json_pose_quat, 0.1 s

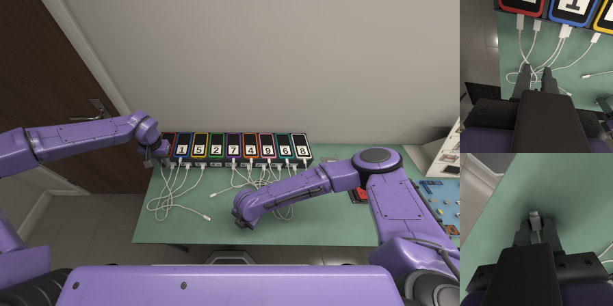R 292 -57 813, 0 0 -100, 62 78 0, 25. L 481 263 952, -1 0 -100, -1 -100 0, 22. Base. Head 0 55. Camera 122 0 1537, 57 0 -82, 0 -100 0
{"right": {"position": [0.292, -0.057, 0.813], "rotation": [0.002, -0.330, -0.944, -0.002], "gripper": 0.025}, "left": {"position": [0.481, 0.263, 0.952], "rotation": [0.000, 1.000, -0.006, -0.007], "gripper": 0.022}, "base": [0.000, 0.000, 0.000], "head": [0.000, 0.961]}

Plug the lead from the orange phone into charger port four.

{"right": {"gripper": 0.000}}
